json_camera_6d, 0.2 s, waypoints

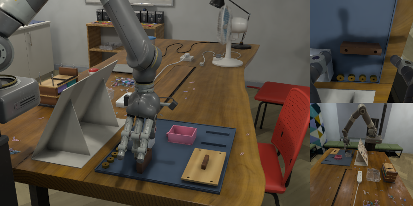R -33 126 1129, -1 94 35, -30 33 -89, 116, tips 0 -71 176, 30 124 157, 0 68 178, -30 125 157. Base. Camera 609, 0 -94 -35
{"arm": {"position": [-0.033, 0.126, 1.129], "rotation": [0.953, 0.112, -0.280, -0.302, 0.335, -0.893], "gripper": 0.116, "thumb": [0.000, -0.071, 0.176], "index": [0.030, 0.124, 0.157], "middle": [0.000, 0.068, 0.178], "ring": [-0.030, 0.125, 0.157]}, "base": [0.000, 0.000, 0.000]}

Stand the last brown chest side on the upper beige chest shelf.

{"arm": {"position": [-0.033, 0.128, 1.131], "rotation": [0.953, 0.111, -0.281, -0.302, 0.335, -0.892], "gripper": 0.116, "thumb": [0.000, -0.071, 0.176], "index": [0.030, 0.124, 0.158], "middle": [0.000, 0.069, 0.178], "ring": [-0.030, 0.124, 0.157]}, "base": [0.000, 0.000, 0.000]}
